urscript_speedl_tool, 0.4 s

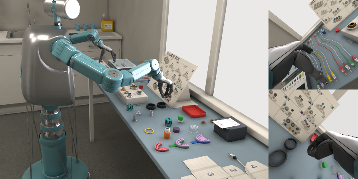R 200 607 1497, 1 100 0, 95 -1 31, 2, tips 15 38 124, 24 54 125, 6 56 125. L -188 551 2031, 0 100 0, -93 0 -37, 96, tips 15 12 123, 21 -106 124, 4 -106 125. Base. Camera 716, 1 36 93, 100 -3 0

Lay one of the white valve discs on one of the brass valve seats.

speedl(in_tool([0.238, -0.060, -0.011, 0.00, 0.00, 0.00]), a=5) # right
rq_move(255) # right
set_thumb([0.000, 0.000, 0.000]) # right
set_index([0.000, 0.000, 0.000]) # right
set_middle([0.000, 0.000, 0.000]) # right
speedl(in_tool([0.000, 0.000, 0.000, 0.00, 0.00, 0.00]), a=5) # left
rq_move(0) # left
set_thumb([0.000, 0.000, 0.000]) # left
set_index([0.000, 0.000, 0.000]) # left
set_middle([0.000, 0.000, 0.000]) # left
set_base([0.000, 0.000, 0.000])
